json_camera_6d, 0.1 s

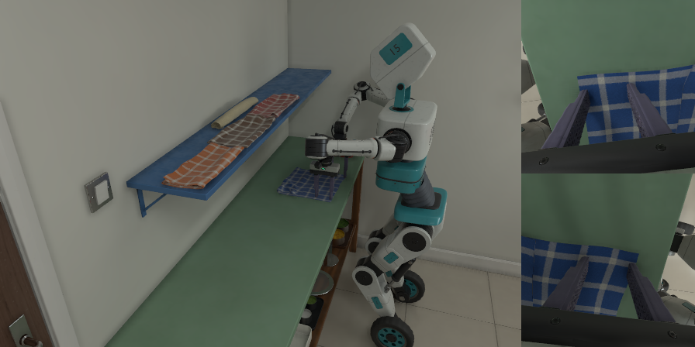R 403 5 2176, 4 89 45, 93 13 -33, 58. L 299 104 1987, 4 90 44, -93 -13 34, 57. Base. Camera 999, -4 -90 -44
{"right": {"position": [0.403, 0.005, 2.176], "rotation": [0.356, -0.430, 0.830, 0.934, 0.127, -0.334], "gripper": 0.058}, "left": {"position": [0.299, 0.104, 1.987], "rotation": [-0.364, 0.425, -0.829, -0.931, -0.131, 0.342], "gripper": 0.057}, "base": [0.000, 0.000, 0.000]}

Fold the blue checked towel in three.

{"right": {"position": [0.401, 0.008, 2.179], "rotation": [0.356, -0.430, 0.830, 0.934, 0.129, -0.334], "gripper": 0.048}, "left": {"position": [0.296, 0.107, 1.989], "rotation": [-0.363, 0.425, -0.829, -0.931, -0.132, 0.340], "gripper": 0.047}, "base": [0.000, 0.000, 0.000]}
